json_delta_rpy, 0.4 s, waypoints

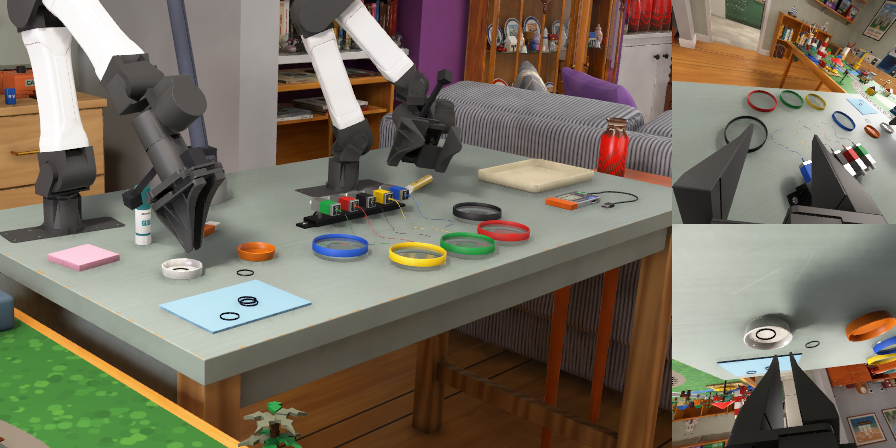R 361 -228 45, 57 19 -80, -32 95 1, 15. L 276 357 129, 87 -38 -31, -35 -92 15, 75. Camera 1563 -916 474, -75 60 -27, 62 79 4

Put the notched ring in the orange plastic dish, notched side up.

{"right": {"position": {"x": 38.5, "y": 40.6, "z": -1.0}, "rotation": {"roll": 0.7, "pitch": -1.0, "yaw": -0.3}, "grip": 0.20}, "left": {"position": {"x": -0.1, "y": 0.0, "z": 0.0}}}
